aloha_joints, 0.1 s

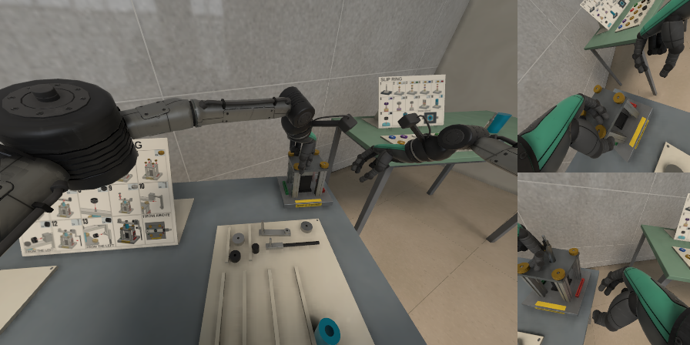R joints 86 58 -64 83 89 -54 30, 668 -248 893, -2 50 -87, 100 0 -2, 36, tips 14 21 125, 24 72 125, 6 72 125, -10 40 66, -22 39 60. L joints 121 8 -105 68 85 -57 45, 658 -74 919, -1 0 -100, -94 35 1, 32, tips 15 -23 124, 24 -71 126, 6 -69 125, -10 -40 66, -21 -39 59. Torso joints 153. Base. Head 6 21. Camera 204 10 1208, 81 10 -57, 10 -99 -3
[2.107, 0.140, -1.837, 1.180, 1.491, -0.989, 0.780, 0.34, 0.015, -0.023, 0.124, 0.024, -0.071, 0.126, 0.006, -0.069, 0.125, -0.010, -0.040, 0.066, -0.021, -0.039, 0.059, 1.494, 1.006, -1.119, 1.447, 1.555, -0.947, 0.523, 0.37, 0.014, 0.021, 0.125, 0.024, 0.072, 0.125, 0.006, 0.072, 0.125, -0.010, 0.040, 0.066, -0.022, 0.039, 0.060, 0.153, 0.000, 0.000, 0.000, 0.107, 0.362]

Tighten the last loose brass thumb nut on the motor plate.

[2.080, 0.164, -1.821, 1.136, 1.503, -0.978, 0.702, 0.34, 0.015, -0.022, 0.125, 0.024, -0.070, 0.126, 0.006, -0.071, 0.125, -0.010, -0.041, 0.066, -0.021, -0.039, 0.059, 1.495, 0.998, -1.120, 1.435, 1.555, -0.948, 0.518, 0.37, 0.014, 0.021, 0.125, 0.024, 0.072, 0.126, 0.007, 0.073, 0.125, -0.010, 0.040, 0.066, -0.021, 0.039, 0.060, 0.153, -0.001, 0.000, -0.001, 0.107, 0.362]
